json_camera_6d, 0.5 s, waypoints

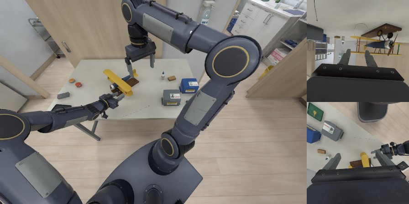R -54 -158 504, 0 59 81, -78 51 -37, 110. L -234 -47 715, 42 -45 79, -89 -36 27, 45. Camera 673, 0 -58 -81
{"right": {"position": [-0.054, -0.158, 0.504], "rotation": [0.625, 0.633, -0.456, -0.780, 0.507, -0.366], "gripper": 0.110}, "left": {"position": [-0.234, -0.047, 0.715], "rotation": [-0.161, 0.816, 0.556, -0.892, -0.362, 0.273], "gripper": 0.045}}

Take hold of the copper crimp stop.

{"right": {"position": [-0.054, -0.158, 0.504], "rotation": [0.625, 0.634, -0.456, -0.780, 0.507, -0.366], "gripper": 0.110}, "left": {"position": [-0.226, -0.048, 0.736], "rotation": [-0.167, 0.793, 0.586, -0.873, -0.394, 0.286], "gripper": 0.045}}
